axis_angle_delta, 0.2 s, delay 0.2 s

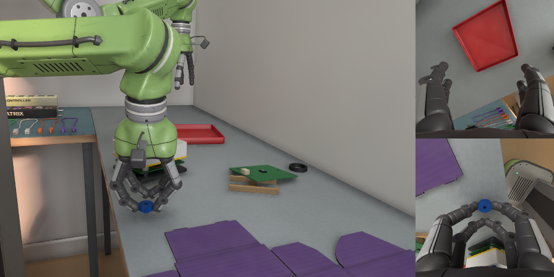R 423 -81 29, -8 20 -98, -95 -31 1, 19, tips 18 -17 146, 18 18 146, -18 5 146, -18 -6 146. L 298 445 170, 0 0 -100, 0 -100 0, 126, tips 18 74 147, 18 -74 147, -18 -74 147, -18 74 147. Base. Camera 632 -545 270, -22 94 -26, 97 24 4

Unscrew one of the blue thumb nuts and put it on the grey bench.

right position: -0.1 0.1 -1.2; rotation: 0.07 -0.99 0.09 0.5; gripper: 1.9; thumb: 0.0 -0.1 0.0; index: 0.0 0.1 0.0; middle: 0.0 0.1 0.0; ring: 0.0 -0.1 0.0
left position: 0.0 0.0 0.0; rotation: 0.48 -0.87 0.04 0.1
base: 0.0 0.0 0.0
